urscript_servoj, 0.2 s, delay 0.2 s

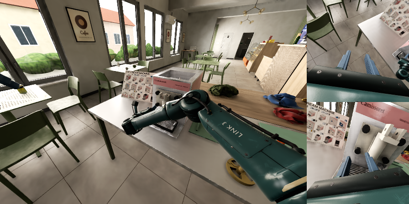R joints 93 0 -126 71 -150 99 93, 643 -116 172, 77 -63 -11, -49 -70 52, 43. L joints 147 68 -119 100 -86 76 30, 511 381 412, 64 0 -77, 0 -100 0, 43. Torso joints 375. Base. Camera 118 -18 528, 85 -18 -50, -20 -98 0
servoj([1.6167, -0.0079, -2.1994, 1.2366, -2.6203, 1.7246, 1.6237]) # right
rq_move(156) # right
servoj([2.5730, 1.1794, -2.0838, 1.7425, -1.4930, 1.3287, 0.5186]) # left
rq_move(155) # left
set_torso([0.375])
set_base([0.000, 0.000, 0.0000])

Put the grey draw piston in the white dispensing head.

servoj([1.8242, 0.2454, -1.9987, 1.7852, -2.5060, 1.6374, 1.6246]) # right
rq_move(144) # right
servoj([2.5711, 1.1823, -2.0857, 1.7474, -1.4966, 1.3252, 0.5210]) # left
set_torso([0.377])
set_base([0.000, 0.000, -0.0001])
